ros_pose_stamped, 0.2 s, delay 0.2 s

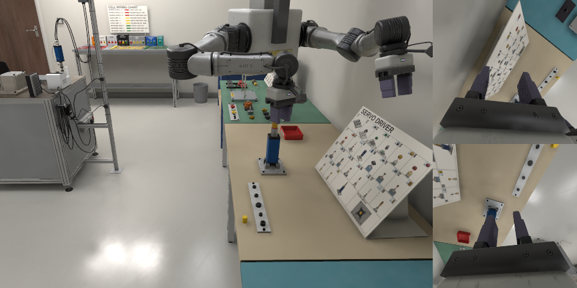R 487 -306 280, 0 0 -100, -1 -100 0, 32. L 713 -75 388, 36 -3 -93, -13 -99 -2, 55. Base. Camera 1199 -979 633, -78 47 -42, 51 86 0
right_pose: {position: {x: 0.4871, y: -0.3058, z: 0.2799}, orientation: {x: -1.000, y: 0.004, z: 0.002, w: 0.002}}
right_gripper: {position: 0.0320}
left_pose: {position: {x: 0.7127, y: -0.0753, z: 0.3880}, orientation: {x: 0.981, y: -0.067, z: 0.182, w: 0.004}}
left_gripper: {position: 0.0550}
base: {forward: 0.0000, left: 0.0000, turn_left: 0.000}

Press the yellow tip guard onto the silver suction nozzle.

right_pose: {position: {x: 0.5376, y: -0.3842, z: 0.2486}, orientation: {x: -1.000, y: 0.004, z: 0.000, w: 0.000}}
left_pose: {position: {x: 0.7127, y: -0.0753, z: 0.3879}, orientation: {x: 0.981, y: -0.067, z: 0.182, w: 0.004}}
base: {forward: 0.0001, left: -0.0001, turn_left: 0.000}
